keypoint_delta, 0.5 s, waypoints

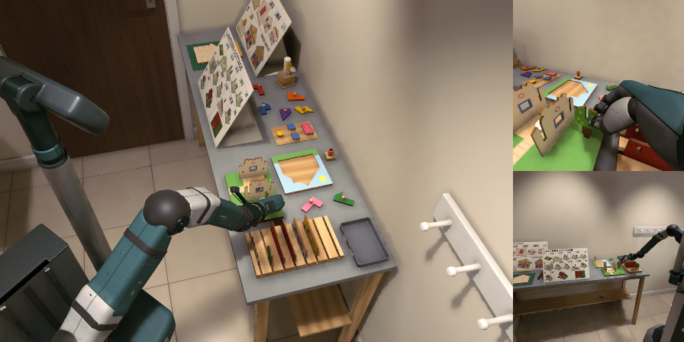R 59 1202 890, -6 79 61, 97 -11 24, 0, tips 16 39 124, 21 53 125, 3 52 124. Base. Camera 2072, 1 76 65, 100 -1 0

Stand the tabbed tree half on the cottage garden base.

R500504500500500500500500500t506532483i499478489m502490495 B500500500
